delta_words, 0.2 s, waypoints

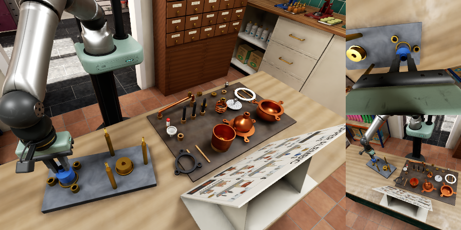R -303 498 293, 0 100 0, -96 0 -27, 19. Base. Camera 588, 2 69 72, 100 -4 0

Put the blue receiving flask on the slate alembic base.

R down 10 near 1 tipaway 0 close 19
